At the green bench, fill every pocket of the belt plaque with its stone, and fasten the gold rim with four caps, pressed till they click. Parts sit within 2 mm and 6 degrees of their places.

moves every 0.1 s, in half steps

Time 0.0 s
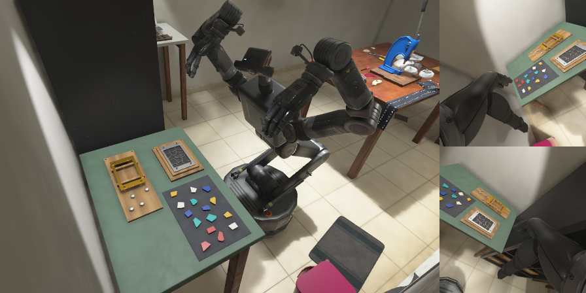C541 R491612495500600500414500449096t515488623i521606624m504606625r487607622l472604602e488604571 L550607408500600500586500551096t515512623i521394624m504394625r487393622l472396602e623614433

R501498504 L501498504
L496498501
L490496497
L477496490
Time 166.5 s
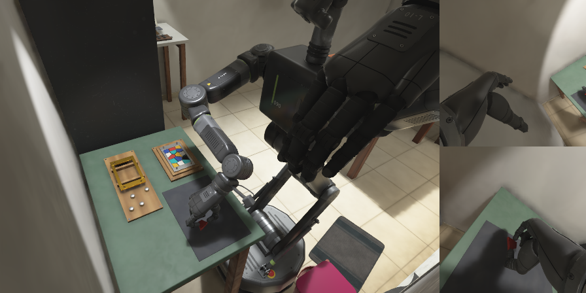C541 R496678372497600498412496453013t518527607i517565608m507545564r490542557l479541552e482620454 L532543310500600500585500552096t515512623i521394624m504394625r487393622l472396602e611539349

R473498617500470498500
R473500615500468498500
R473508613500468500500
R474516609502470500500
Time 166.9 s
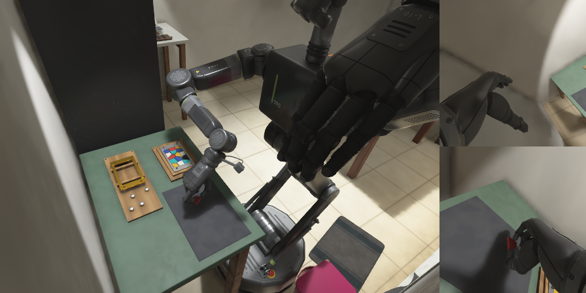C541 R490678395497600497425496434013t518527607i517565608m507545564r490542557l479541552e469617480 L532543310500600500585500552096t515512623i521394624m504394625r487393622l472396602e611539349

R478526592502476500500
R484532566500482498500
R493530537500490498500
R496522518
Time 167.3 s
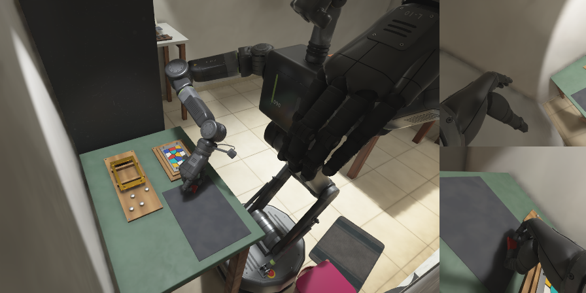C541 R487684410498600498434497425013t518527607i517565608m507545564r490542557l479541552e466617497 L532543310500600500585500552096t515512623i521394624m504394625r487393622l472396602e611539349

R499514504
R500510502500500500500
hold
R500502502
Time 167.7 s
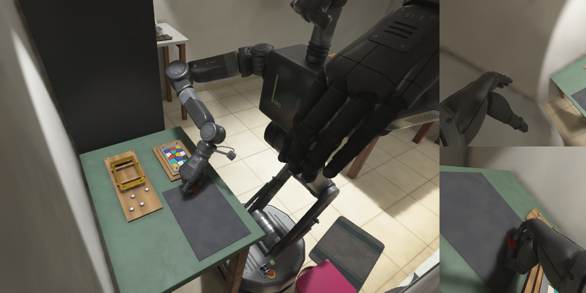C541 R487687410498600498435497424013t518527607i517565608m507545564r490542557l479541552e467619498 L533544310500600500585500552096t515512623i521394624m504394625r487393622l472396602e611539349

hold
hold
hold
Rt499502499i500497499
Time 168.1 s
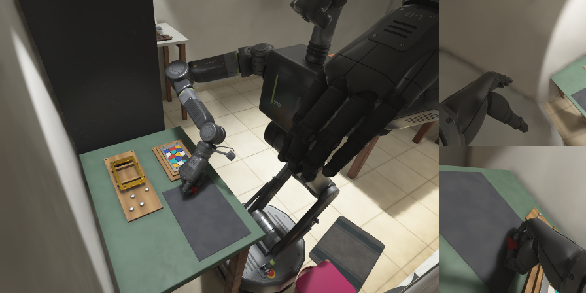C541 R486687410498600498435497424013t518527607i517565608m507545564r490542557l479541552e467619497 L533543310500600500585500552096t515512623i521394624m504394625r487393622l472396602e611539349

Rt499500500i500499500
Rt500499500i500501500
Rt500498500i500502500
Rt500497500i500503500
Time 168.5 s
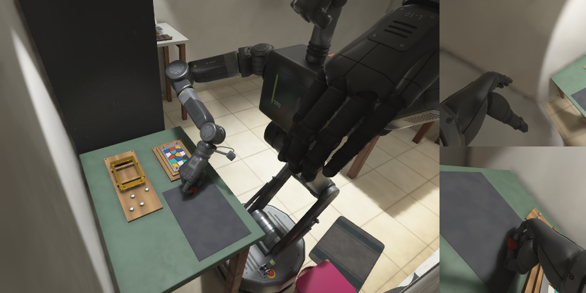C541 R486687410498600498435497424015t517526607i517567608m507545564r490542557l479541552e467619497 L533543310500600500585500552096t515512623i521394624m504394625r487393622l472396602e611539349

Rt500497500i500505500m500499504r500499502l500499502
Rm500500506r500499504l500499504
Rm500499507l500499503
Rt499500500m500500506l501498503
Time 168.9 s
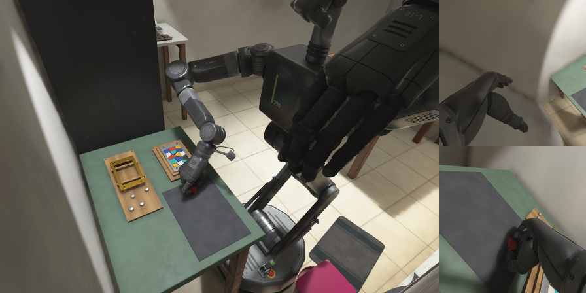C541 R486687410498600498435497424019t518523607i517571608m507544571r490541561l478540555e467619497 L533543310500600500585500552096t515512623i521394624m504394625r487393622l472396602e611539349

Rr500500502l501499503
R501496502r500500502
R501492502r500500502
R500488502500504500500r500500502l500500502
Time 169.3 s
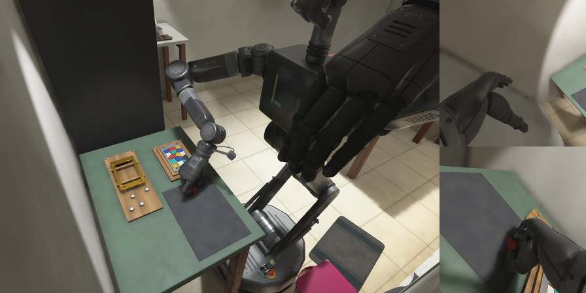C541 R487686410498600498434497425019t517523607i517571608m507544574r490541563l479539558e467618497 L533543310500600500585500552096t515512623i521394624m504394625r487393622l472396602e611539349

R500486502500512500500r500500502
R500484502500526500500t500501499i499498499r500499502
R500488502500546500500t500504499i500496499m500500499r500499500l500501499
R500492502500562500500t500501499i500499499m500500501r500499501l500501500
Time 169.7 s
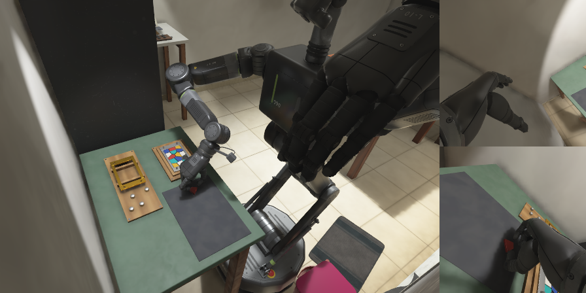C541 R486684410498600498418497442016t517525606i517569607m507544573r490540565l478539559e467620494 L533543310500600500585500552096t515512623i521394624m504394625r487393622l472396602e611539349

R500496502500572500500t500503499i500497499m500500499r500500499l500501499
R501498502500576500500t501500500i500500501m499500501r500500501l501500501e517514426
R501498502501576502500i500498500e515488417
R500496502501576502500t501502500i501496499m500500498r500500498l501500499e516470415
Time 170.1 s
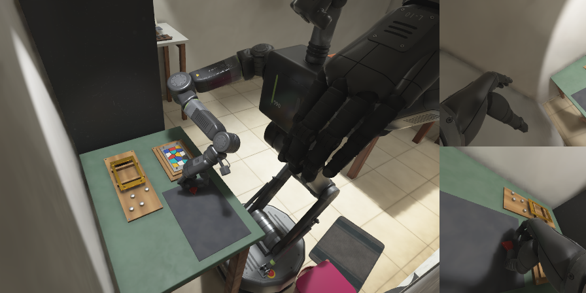C541 R486684410497600500400497492015t517526606i517568608m506544574r490540566l479539559e470623479 L533543310500600500585500552096t515512623i521394624m504394625r487393622l472396602e611539349

R498496501502574500500t500500501i500501500m500500501r500500501l500500501e518466424
R498498501500566500500i500501500m500500501e517470436
R500498502500552500500l500500501e513474454
R500498502500534500500t500499500e509482469
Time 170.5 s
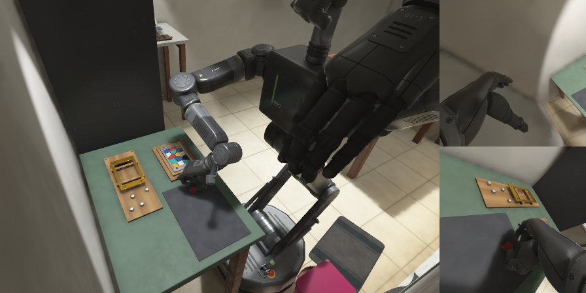C541 R486684410497600501405497531014t517526607i517568607m506544574r490540566l479539560e473616467 L533544310500600500585500552096t515512623i521394624m504394625r487393622l472396602e611539349

R500498502500518500500e507484479
hold
hold
R500498502500500500500
hold
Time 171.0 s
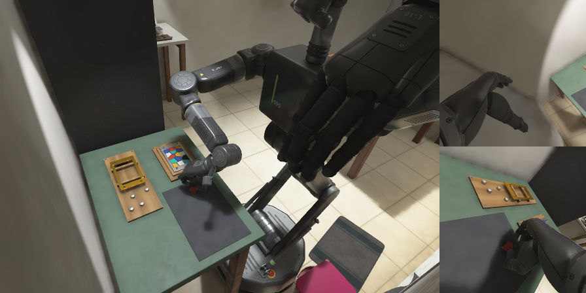C541 R486684410497600501408497539015t517526606i517568607m506544574r490540567l479539560e474614464 L532543310500600500585500552096t515512623i521394624m504394625r487393622l472396602e611539349

hold
R501504504500498500500
R501512504500496500500
R501514504
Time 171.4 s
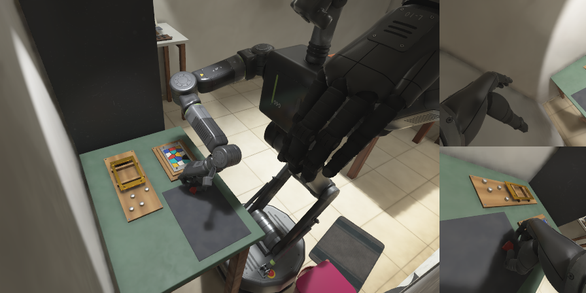C541 R486685410497600502407497538015t517526606i517568607m506544574r490540567l479539560e474615465 L532544310500600500585500552096t515512623i521394624m504394625r487393622l472396602e611539349

R501512502
R501506502
R501502502
hold
R501500502t500505500i500496501
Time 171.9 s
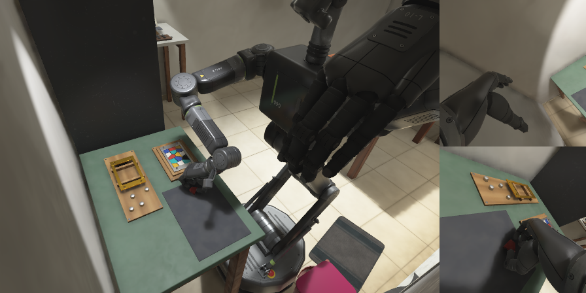C541 R486687410497600502407497537015t517526606i517568607m506544574r490540567l479539560e475616465 L532544310500600500585500552096t515512623i521394624m504394625r487393622l472396602e611539349

hold
Ri500495500
R500498502i501494500
Rt500501500i501494500
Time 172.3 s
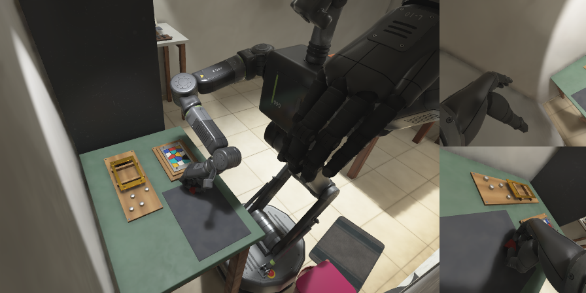C541 R486687410497600502407497537008t517530607i518563608m506544574r490540567l479539560e475616464 L532544310500600500585500552096t515512623i521394624m504394625r487393622l472396602e611539349

Rt500497499i500499499
Rt500501498i500498498m500500499r500500498l500500499
Rt500503498i500498498m500500497r500500497l500500497
Rt501504499i501496498
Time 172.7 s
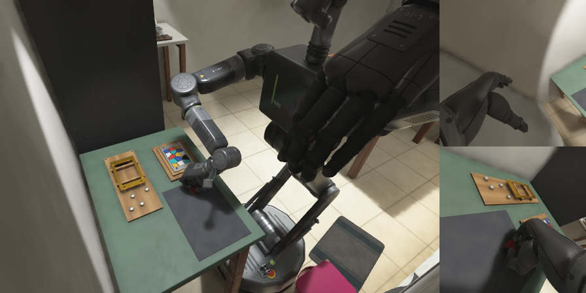C541 R486687410497600502407497537008t517529606i518562608m506544573r490540565l479539559e475616464 L532544310500600500585500552096t515512623i521394624m504394625r487393622l472396602e611539349

Ri501495498m500500497r500500497
Rt500503499m500500497r500500497l501501498
Rm500500497l501501498
Rm500500497r500500497l501501498
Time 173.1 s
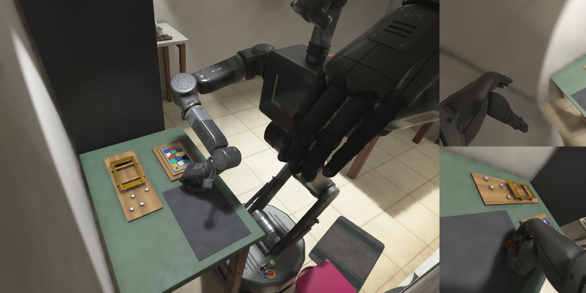C541 R486687410497600502407497537008t518530607i518562608m506544569r490540562l479540556e475616464 L533543310500600500585500552096t515512623i521394624m504394625r487393622l472396602e611539349

R500496502m500500497r500500497l500500498
R501488502e499486496
R501476504500498500500m500500497r500501498l500500498e495470497
R497464514500492500500e488454505
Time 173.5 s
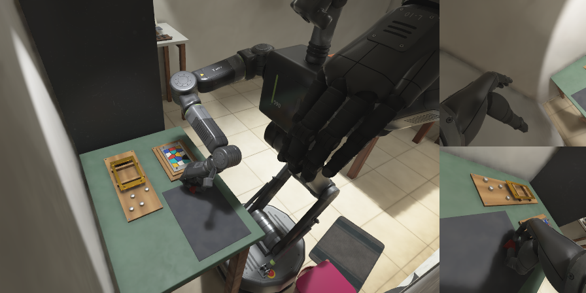C541 R486686410497600502407497537008t518530607i518562608m506544566r490540559l479540554e474613464 L532544310500600500585500552096t515512623i521394624m504394625r487393622l472396602e611539349

R491456529500484500500e480448526
R483458554500470500500m500501499r499501499l500501499e466460566
R477470579500456500500e461466598
R471484598500444500500e462466627
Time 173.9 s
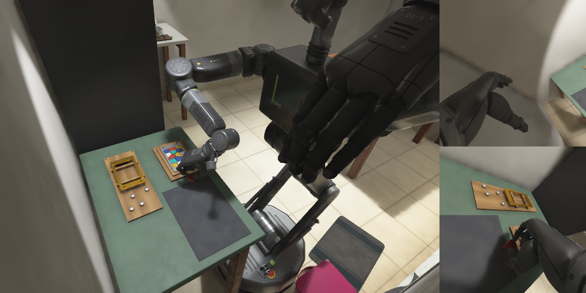C541 R483678420497600501402497518008t518530607i518562608m506544564r490541558l478541552e468604476 L533544310500600500585500552096t515512623i521394624m504394625r487393622l472396602e611539349

R467492605500438500500e470458647
R469502606500438500500e483460658
R472508600500442500500
R478514583500452500500
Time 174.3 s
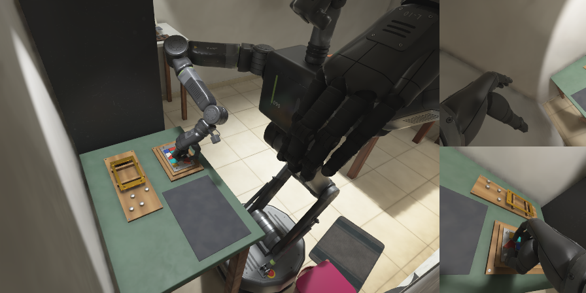C541 R477678438497600500402497479008t518530607i518562608m506545564r490541557l478541552e464597508 L532543310500600500585500552096t515512623i521394624m504394625r487393622l472396602e611540349

R483516562500464500500e520502618
R491516537500478500500e518516574
R496512516e510520537
R500508502500498500500
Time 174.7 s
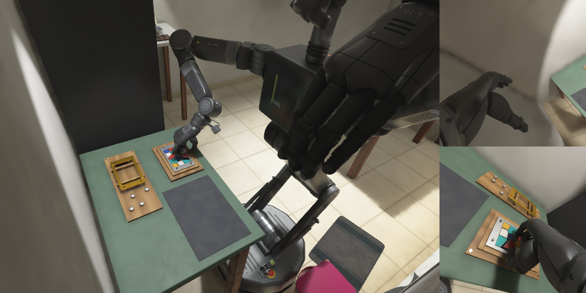C541 R474681449497600499410497457008t518530607i518562608m506545564r490541557l478541552e467599525 L533543311500600500585500552096t515512623i521394624m504394625r487393622l472396602e611539349

R498502500
hold
hold
hold
R500500502
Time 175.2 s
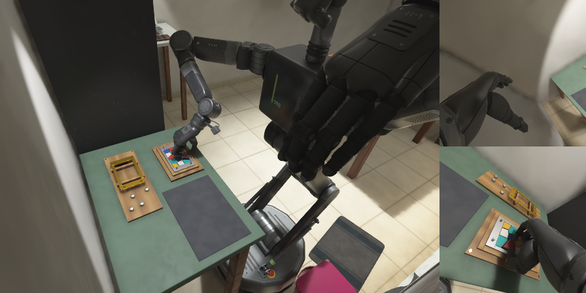C541 R474681449497600499410497457008t518530607i518562608m506545564r490541557l478541552e468599525 L533543310500600500585500552096t515512623i521394624m504394625r487393622l472396602e611539349

Re502512509
R500504502500498500500
R500508502e504518511
R500508500e502516509
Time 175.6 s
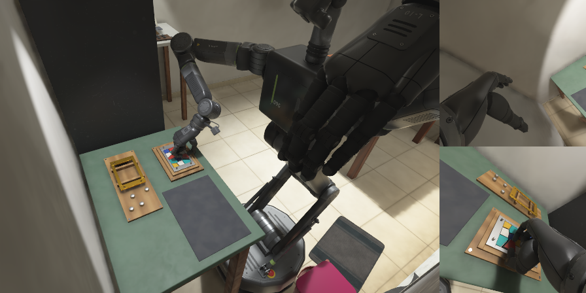C541 R474683449497600499410497456008t518530607i518562608m506545564r490541557l478541552e468602527 L532543310500600500585500552096t515512623i521394624m504394625r487393622l472396602e611539349

R500508502e501512502
R500506502
R500504500
hold
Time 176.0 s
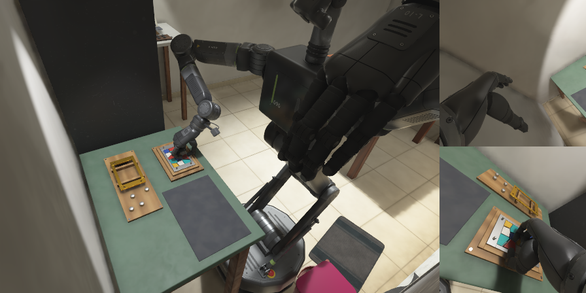C541 R474684449497600499410497457008t518530607i518562608m506545564r490541557l478541552e468603527 L533543310500600500585500552096t515512623i521394624m504394625r487393622l472396602e611539349

hold
hold
Rt499503498i501496499r500501500
hold
